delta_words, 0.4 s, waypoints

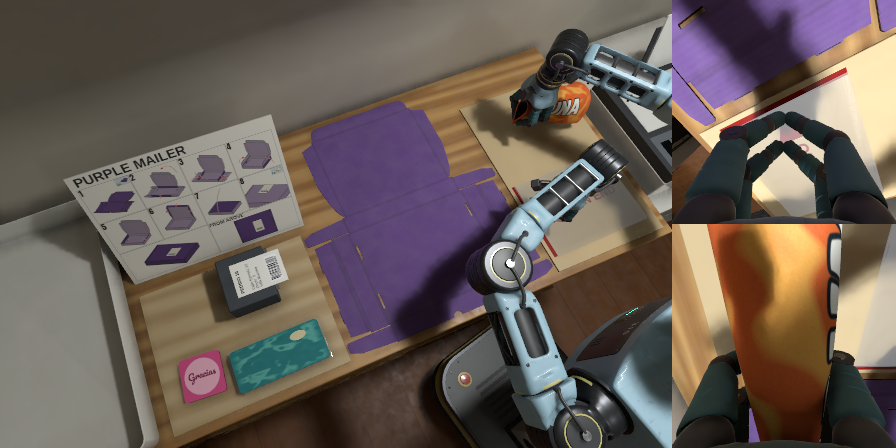R 468 943 673, -2 100 -1, 38 0 -93, 0, tips 18 -12 129, 19 5 127, -19 9 128, -19 -7 128. L 505 972 431, 0 100 0, 9 0 100, 0, tips 18 8 131, 19 -5 131, -19 -7 131, -19 6 131. Base. Camera 1030, 0 93 38, 100 0 0

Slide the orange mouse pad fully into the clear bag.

R right 0 tipaway 0 close 1t500516492i500480488m500476486r500522487 L right 12 down 14 away 5 ccw 20 open 18t500509500i500488500m500490500r500510500
